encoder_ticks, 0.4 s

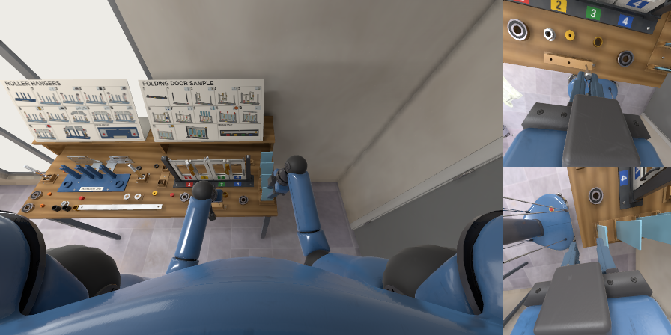R joints -10 2 109 19 -108 -74, 435 -84 217, 0 31 -95, 100 1 0, 36. L joints -9 -10 111 -2 -86 9, 426 170 155, 26 0 -96, 1 -100 0, 12. Torso joints 845. Base. Head 0 58. Camera 99 0 956, 53 0 -85, 0 -100 0
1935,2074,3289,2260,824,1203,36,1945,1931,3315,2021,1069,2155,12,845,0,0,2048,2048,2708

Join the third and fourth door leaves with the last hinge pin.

1935,2075,3289,2260,824,1203,36,1934,2015,3339,2017,961,2161,0,845,0,0,2048,2047,2708
